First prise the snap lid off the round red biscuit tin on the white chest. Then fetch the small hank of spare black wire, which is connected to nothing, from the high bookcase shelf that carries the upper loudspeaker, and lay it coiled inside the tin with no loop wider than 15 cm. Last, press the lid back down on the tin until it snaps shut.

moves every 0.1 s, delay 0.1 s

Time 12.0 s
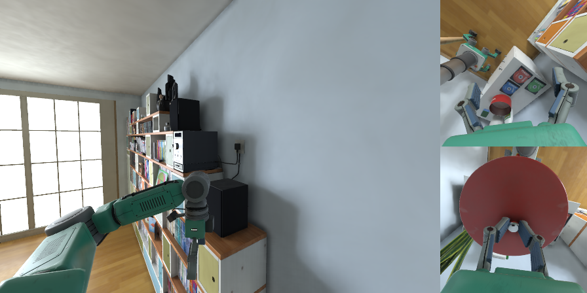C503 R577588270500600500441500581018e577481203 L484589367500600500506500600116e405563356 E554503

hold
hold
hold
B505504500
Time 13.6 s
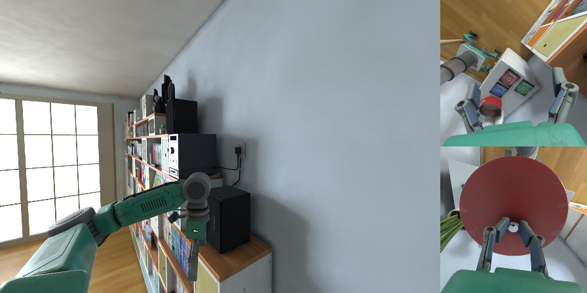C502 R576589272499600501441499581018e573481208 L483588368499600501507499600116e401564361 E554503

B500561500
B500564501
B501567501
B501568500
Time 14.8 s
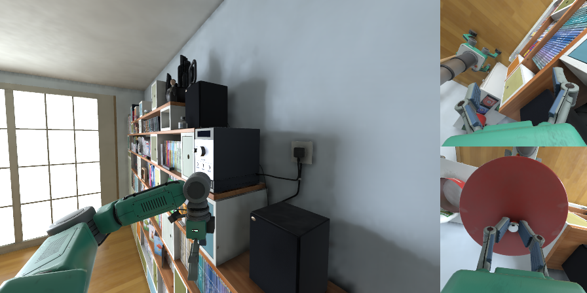C503 R578588269500600499441501581018e579481200 L485590366500600500506500600116e407562355 E555503

B500529500
B500519500
B500509500
hold
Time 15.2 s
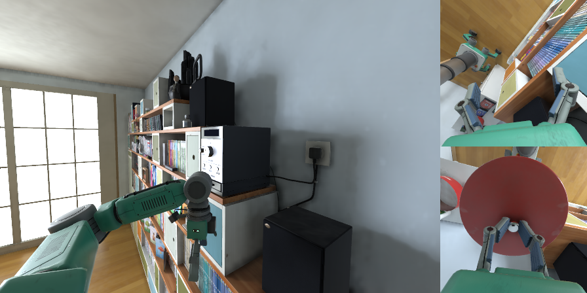C503 R578588268500600499441501581018e580480199 L485589365500600500506500600116e408561354 E555503

hold
hold
hold
hold
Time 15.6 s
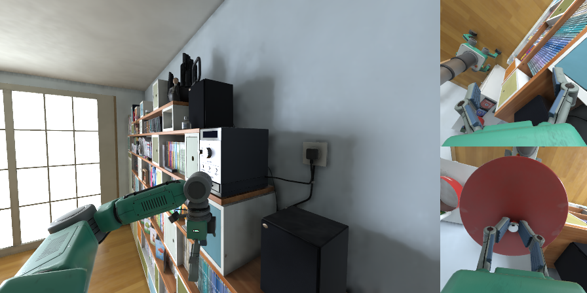C503 R577588269500600500441500581018e578481202 L484589366500600500507500600116e405562357 E554503

R499502498 L506485505502503502460 B500500500
R502506491 L516469506504506505460e517442510
R507510484 L526455506505508507460e528426510
R510513480 L531451504506510507500e536433507
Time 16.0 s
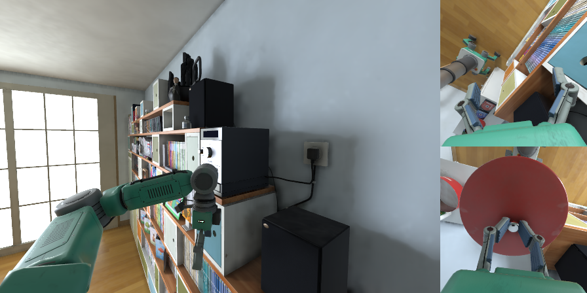C503 R579591266500600500441501581018e579481201 L490579369494600504514497599116e412542359 E555503

R510514479 L532448505507510507500
R510515479 L531450505506510507460
R509515479 L529450506506510507460
R508515480 L528450508507510507473
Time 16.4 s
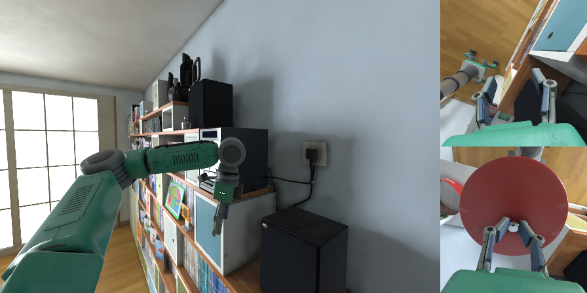C503 R583598259500600500441500581018e581482200 L503558372484598514529491595053e428517359 E554503

R508515480 L527449509507510508500
R508515480 L526449508506510508500
R509515480 L523448509507510508500e536462480
R509515480 L520446510507510508500e533462474
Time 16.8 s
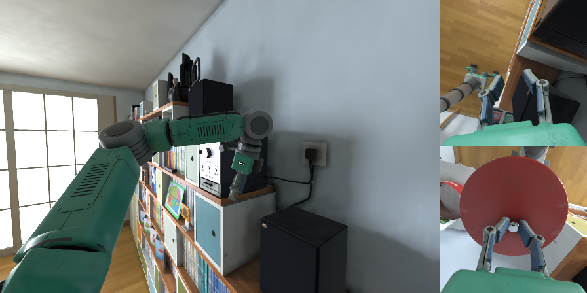C503 R586605251500600500441500581018e583483200 L514537377476594526544487589039e444500353 E554503

R508514479 L515444511508511508500e531461468
R508515479 L511443512508512509500e528465466
R509514480 L506443513508512509500e526470467
R509515480 L503443514508512509500e524474467
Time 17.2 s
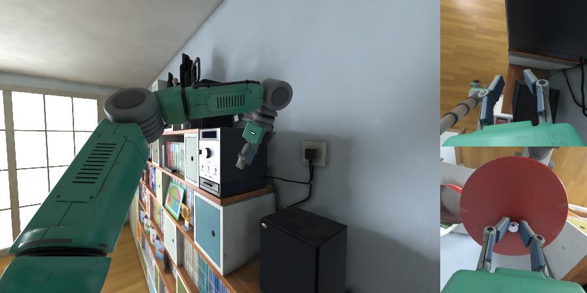C503 R590612244500600500441500581018e586484200 L519514383469587539560486579039e456485339 E555503

R509515480 L500443516509512509500e522480471
R509515479 L498442517509512509500
R508515480 L496443518509513510500
R508515480 L494445520509513510500
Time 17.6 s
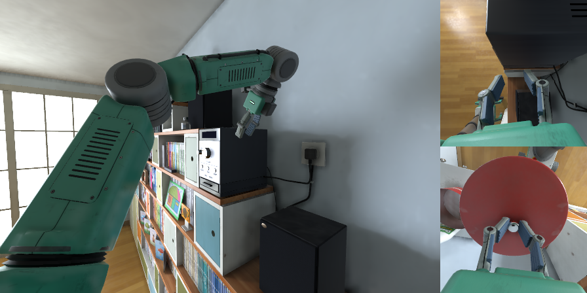C503 R594619236500600500441500581018e588487202 L519491391467577554574487565039e464479329 E554503

R509515480 L488451527509513510500
R509515480 L482460534508512510500
R509515480 L475472540507510509500
R508515480 L469483545506508507500e490508516
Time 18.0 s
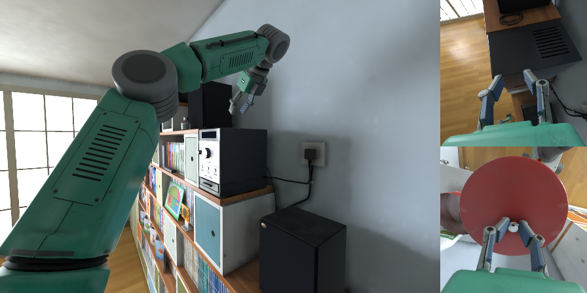C503 R598626228500600500441500581018e591491204 L513474404467567567586492551039e467478328 E554503

R508514481 L465493548506507506500e483510520
R507513483 L464500548505507505500e481511519
R507512484 L464502546505507505500e481513520
R506510485 L465501544505506505500e483514521
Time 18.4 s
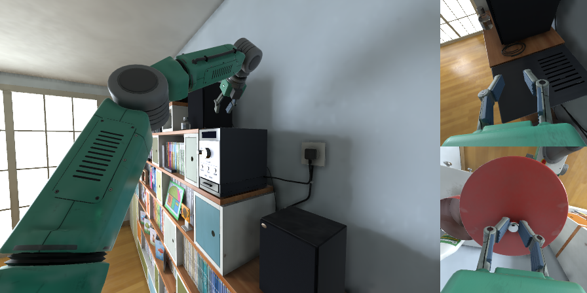C503 R602632221500600500441500581018e595495206 L498473424469560574591496541039e458482335 E554503

R505508487 L467501541504506504500e487514518
R504506490 L471500536504505504500e491512515
R503505492 L478500526503504503500
R503503493 L486499516502503502500
